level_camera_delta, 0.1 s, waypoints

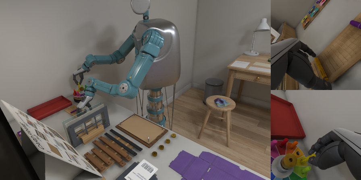R -493 559 1271, -14 99 1, -99 -14 7, 1, tips 15 39 124, 25 55 125, 6 55 125. L -375 655 948, 8 99 -7, 66 0 75, 54, tips 15 0 125, 15 -94 125, 7 -43 74. Base. Camera 1496, -3 46 89, 100 8 0

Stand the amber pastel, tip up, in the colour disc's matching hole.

R493499500499500488499t503511496i498492497m500497499 L500502499500499500501i500500500m500500500 B500500500
